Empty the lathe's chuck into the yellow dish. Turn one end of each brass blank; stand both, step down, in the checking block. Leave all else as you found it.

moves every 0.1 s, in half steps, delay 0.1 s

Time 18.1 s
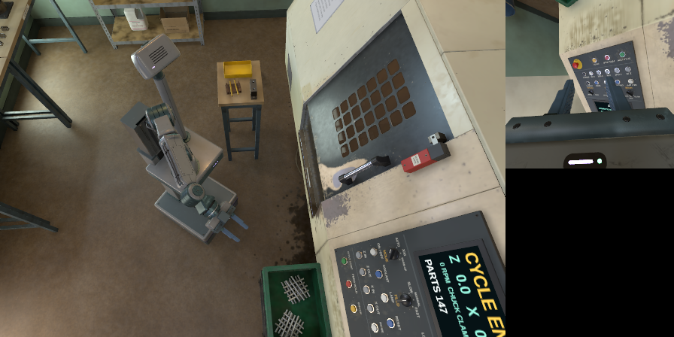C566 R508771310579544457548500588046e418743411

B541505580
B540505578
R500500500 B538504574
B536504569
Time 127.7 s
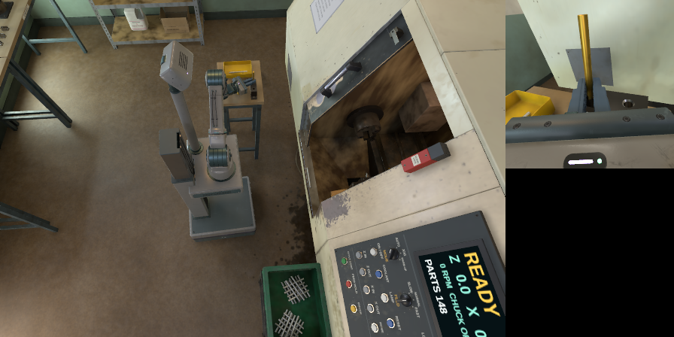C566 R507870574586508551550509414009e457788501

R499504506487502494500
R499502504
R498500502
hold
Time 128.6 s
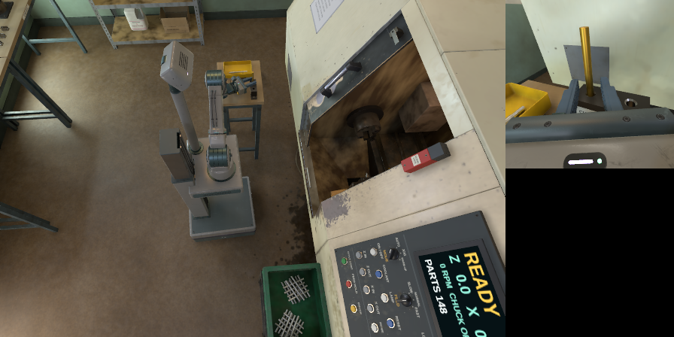C566 R507871575587509549549500413033e457790502

hold
hold
R496498497
R482494489
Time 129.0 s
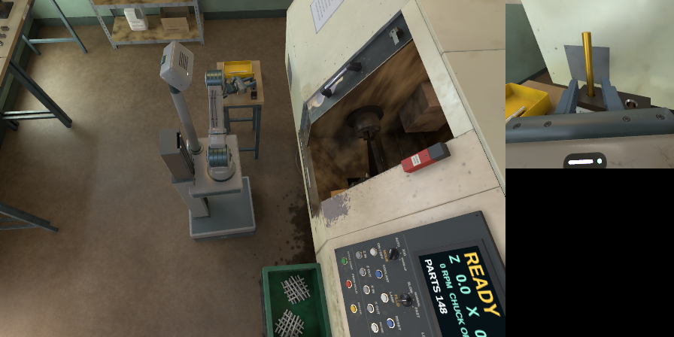C566 R507871575587509549549500413033e457790502

R461484479
R448466471
R446450469502502500500
R457444468508506501500
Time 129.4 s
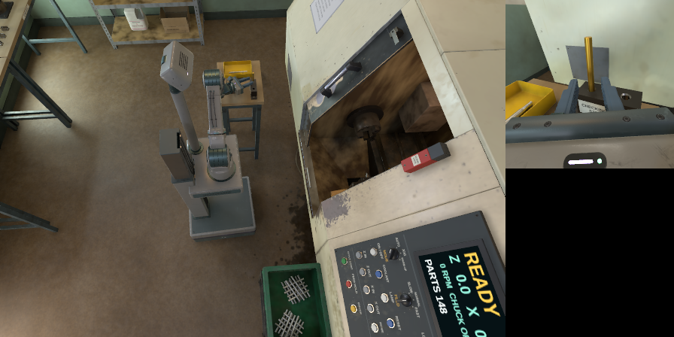C566 R500868572587509549550500413033e453786499

R466448472513512504513
R484466477525522510500
R497482479534530514500
R508498479546538516500
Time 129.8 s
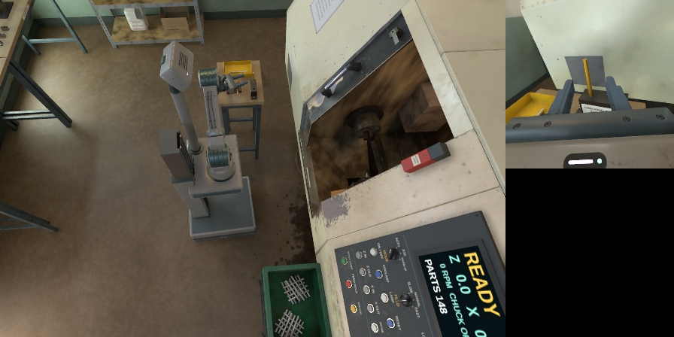C566 R493857566590508543542511410046e450779494

R510504475554544517500
R510506475558548518500
R508506475558550516500
R504508476558550514500
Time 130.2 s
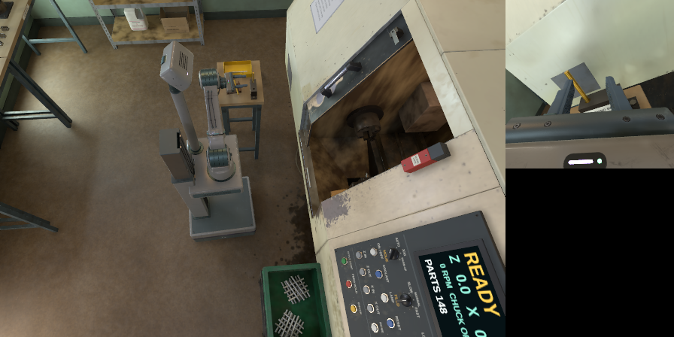C566 R495858560599510512505552415046e451785499

R502508478558550514500
R497508479559552512500
R493506479559552508500
R491508482560552506500
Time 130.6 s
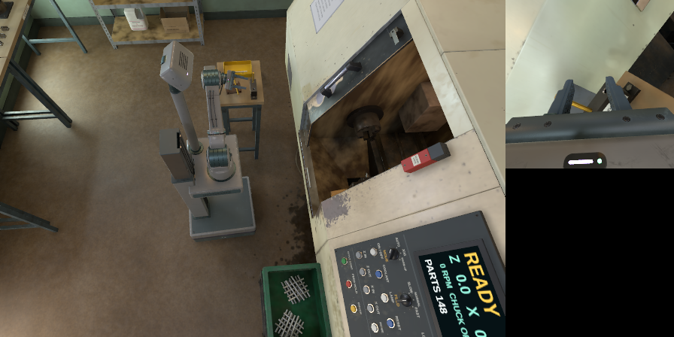C566 R495859556596521482472580448046e452790502

R491508484558554506500
R490508486558556506500
R488510490556556505500
R483510493554556503500
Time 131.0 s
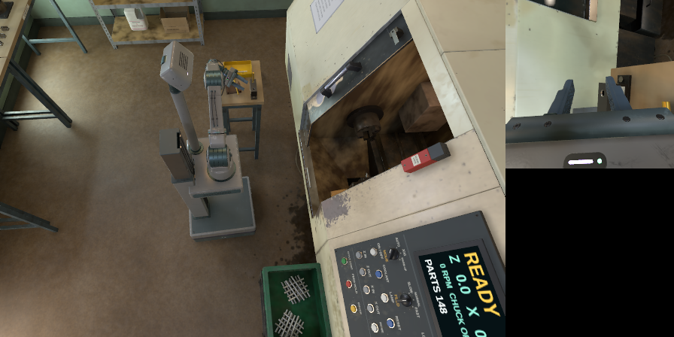C566 R493861552582538458458591499046e456793504

R484512497555558501500
R484512501553558499500
R483512505551560499500
R481512507551562499500
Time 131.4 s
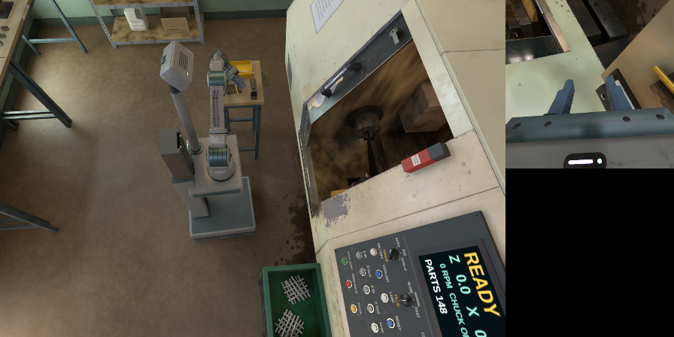C566 R490863552564555446465583543046e459794504

R482512511549562498500
R481510515547564498500
R483512517547566498500
R482512521545566498500
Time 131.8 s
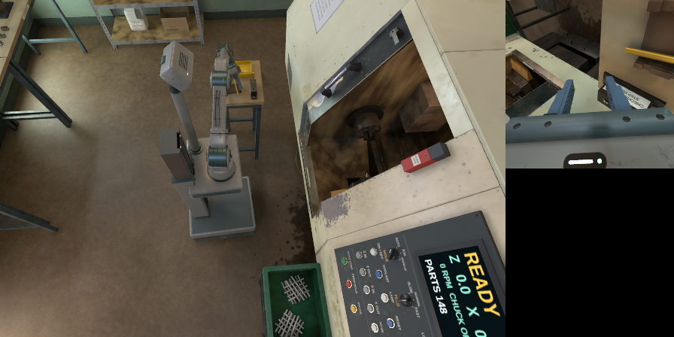C566 R486866554540574445494562579046e463793504

R482510523543566495500
R481510527541566495500
R483510530541568497500
R482508532541568497500
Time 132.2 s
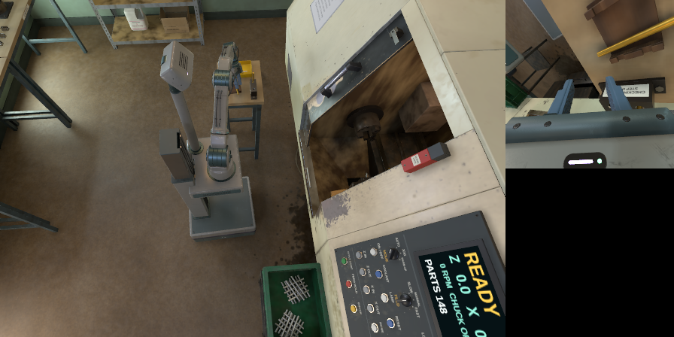C566 R481868560516590459542532585046e467787500

R484508536541570497500
R483506538539570496500
R487504538537568496500
R490504537533562497500
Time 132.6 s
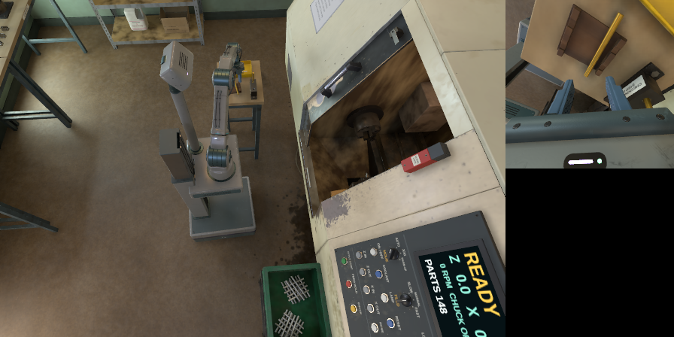C566 R478870568502598481580510559046e466781496

R490502533529554499500
R494502525520540499500
R495500517514526498500
R499502508506514499500
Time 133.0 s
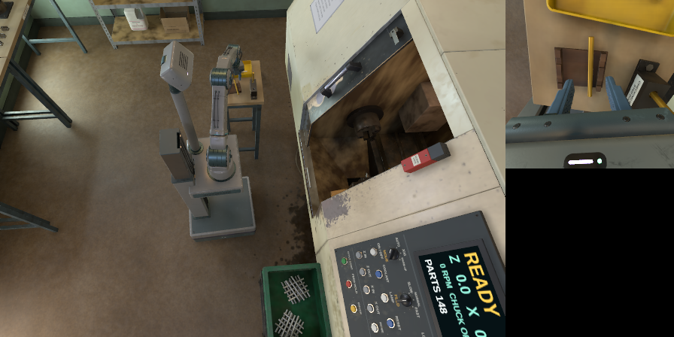C566 R476870574500600497595501531046e465779494

R500500502
hold
hold
R495516519500500500473
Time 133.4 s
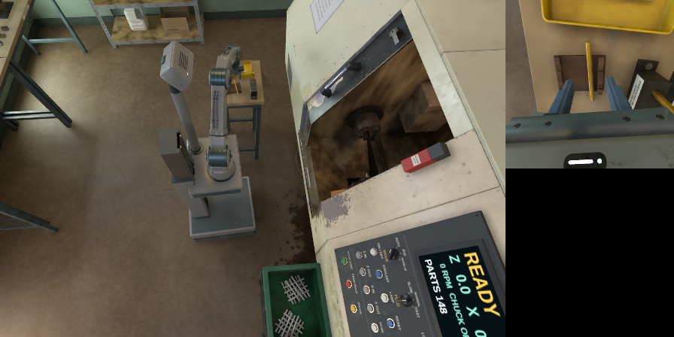C566 R476871575500600500597500525046e464778494

R490532537500502500500
R488546545500502500500
R491544539
R494540523
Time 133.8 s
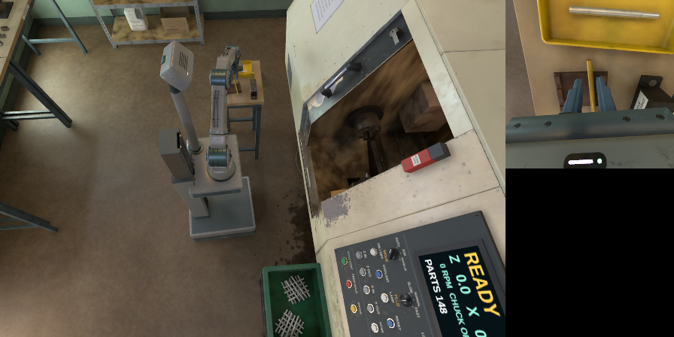C566 R474879583500600500597500524019e463788501

R496538511
R499536504
R500534500
R500522498
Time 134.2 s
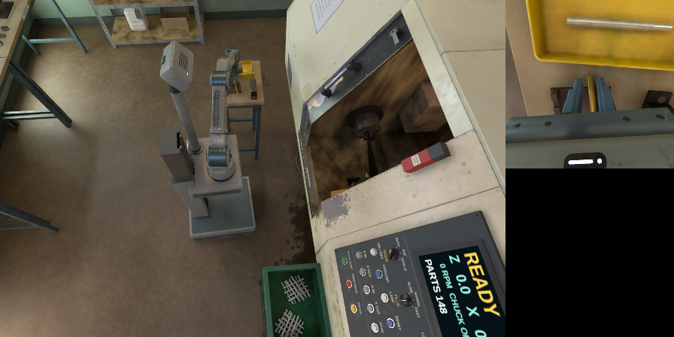C566 R473886584500600500597500524019e463793504

R500508498
hold
R500498500500502500481
R500500500e506498499
